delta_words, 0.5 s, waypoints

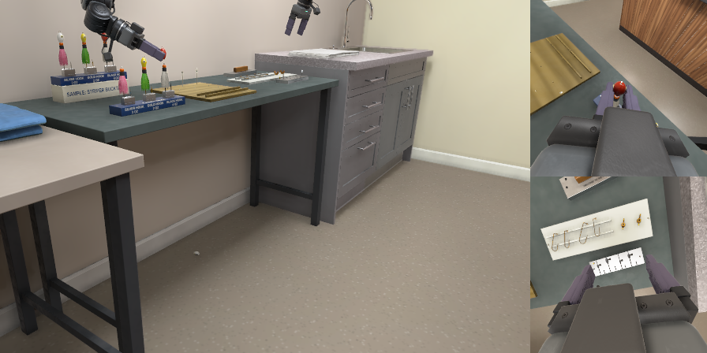R 140 57 2113, -27 94 21, 61 0 80, 94. L -326 119 1384, 86 50 9, 10 0 -99, 20. Base. Camera 1099, 1 35 94, 100 -3 0

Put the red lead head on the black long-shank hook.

R right 0 L right 3 down 12 near 1 tipnear 1 close 20
